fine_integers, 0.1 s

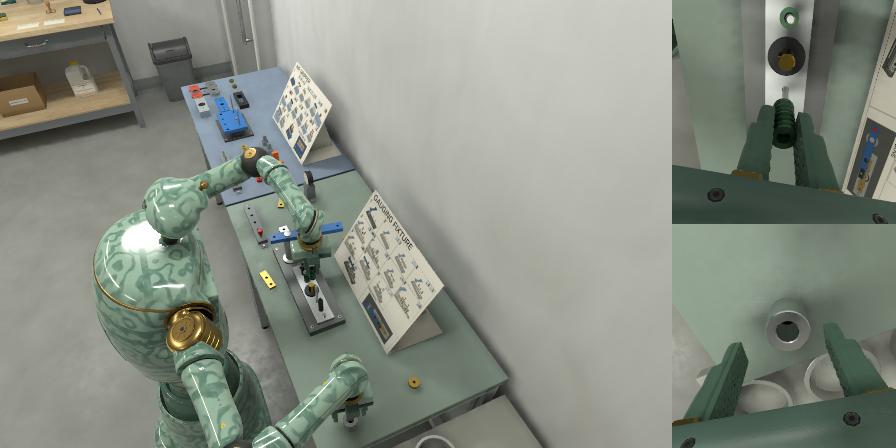R 381 -465 73, 0 -1 -100, 98 -18 1, 62. L 438 -66 172, -1 0 -100, 98 -18 -1, 17. Base. Camera 182 -898 1252, 26 65 -71, 92 -39 -2
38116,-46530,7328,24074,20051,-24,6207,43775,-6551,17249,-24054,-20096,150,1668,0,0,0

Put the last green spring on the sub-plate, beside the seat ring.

38114,-46496,7341,24078,20054,-14,6207,43863,-8424,16299,-24137,-20171,162,76,-16,25,-2
